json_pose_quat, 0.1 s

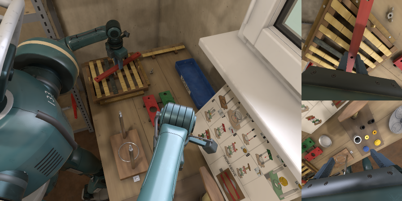R 416 -18 272, 0 0 -100, 0 -100 0, 110. L 195 542 85, 0 0 -100, 72 -70 0, 23. Base. Camera 364 -245 845, 0 60 -80, 100 2 1
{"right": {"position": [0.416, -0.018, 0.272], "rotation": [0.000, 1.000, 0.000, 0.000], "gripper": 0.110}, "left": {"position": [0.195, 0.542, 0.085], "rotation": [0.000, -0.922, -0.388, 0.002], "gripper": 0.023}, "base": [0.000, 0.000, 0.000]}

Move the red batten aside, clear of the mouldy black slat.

{"left": {"position": [0.204, 0.545, 0.083], "rotation": [0.001, -0.886, -0.463, 0.000], "gripper": 0.000}}
